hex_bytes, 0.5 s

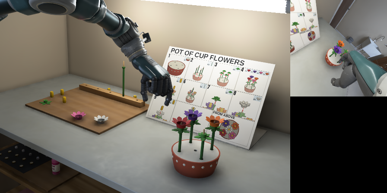R 46 364 979, 2 100 -3, 86 -3 -51, 38, tips 15 11 124, 15 83 125, 6 44 74, -10 40 66, -21 39 59. Base. Camera 543, 1 34 94, 100 -3 0

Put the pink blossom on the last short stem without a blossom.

90150F8B48128143B69AA800800800800800800800800800800800800800800800800800800
